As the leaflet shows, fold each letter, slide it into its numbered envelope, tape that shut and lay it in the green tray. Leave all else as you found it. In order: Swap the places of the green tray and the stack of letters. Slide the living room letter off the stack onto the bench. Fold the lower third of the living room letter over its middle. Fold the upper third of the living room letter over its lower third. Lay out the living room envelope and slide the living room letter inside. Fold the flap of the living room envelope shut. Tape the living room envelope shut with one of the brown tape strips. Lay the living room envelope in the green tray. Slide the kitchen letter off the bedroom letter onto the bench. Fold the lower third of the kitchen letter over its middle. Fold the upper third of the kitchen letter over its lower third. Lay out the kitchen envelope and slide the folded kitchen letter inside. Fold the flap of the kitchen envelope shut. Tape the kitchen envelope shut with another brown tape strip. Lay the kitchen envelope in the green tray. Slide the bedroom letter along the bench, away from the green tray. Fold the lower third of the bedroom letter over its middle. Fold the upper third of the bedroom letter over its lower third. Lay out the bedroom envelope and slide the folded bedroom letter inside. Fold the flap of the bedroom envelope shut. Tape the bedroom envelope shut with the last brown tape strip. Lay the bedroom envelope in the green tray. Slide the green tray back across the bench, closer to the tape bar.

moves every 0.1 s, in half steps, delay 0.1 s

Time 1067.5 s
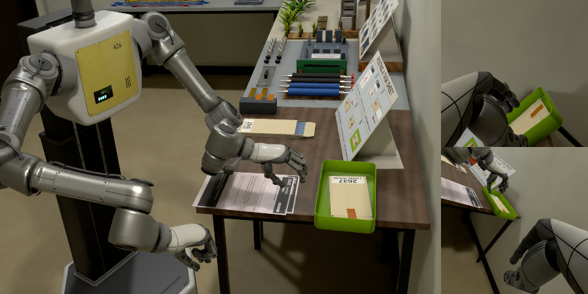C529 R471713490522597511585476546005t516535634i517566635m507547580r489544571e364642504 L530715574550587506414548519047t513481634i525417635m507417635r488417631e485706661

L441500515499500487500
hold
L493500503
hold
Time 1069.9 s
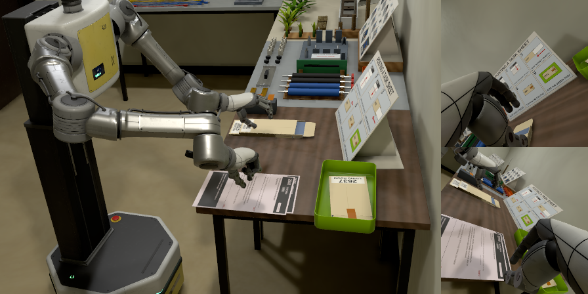C529 R501712573516597518564476572005t516535634i517566635m507547580r489544571e396642549 L518715671551583524417554490047t513481634i525417635m507417635r488417631e451711739

hold
hold
R516500512491516506500t500498500i500501500 L497504479494510510500i500499500r500499500
R537502521480532513500t499495500i499505500 L497512453487520520500t499504500i500496500m499496500r500496500
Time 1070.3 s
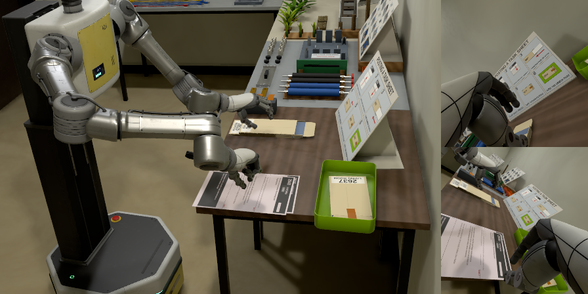C529 R501713573516597517565476572005t516535634i517566635m507547580r489544571e396642549 L518715670551583524416554490047t513481634i525417635m507417635r488417631e451711738

R549502527475540517500 L496518431481528526500t499507500i500493500m500492500r500492500
R552502526476542516500 L497522422479532529500t498510500i500490500m500490500r500490500e503494476
R554504527478544512500 L498522418477534533500t498511500i500489500m500489500r500489500e511488479
R557506526480548509500 L497520415477536533500t498511500i500489500m500489500r500489500e533472490
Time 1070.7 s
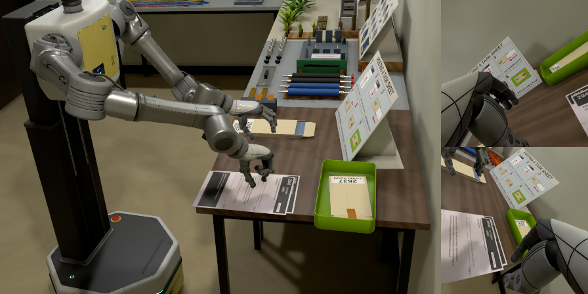C529 R511715576506600499585496552012t515531634i516570635m507547580r489544571e406630554 L517720654535593504407535503065t512489634i525408635m507408635r488408631e450710734

R558508525490550501500 L497520415477536533500t498511500i500489500m500489500r500489500e549456501
R555514525500548493500 L499522416477536533500t498511500i500489500m500489500r500490500e547456497
R548522521510546485500 L497522415477534533500t498511499i500490500m500489500r500490500e543454492
R545524519517544477500 L497524415477534533500t499510498i500490499m500489499r500490499e535460482
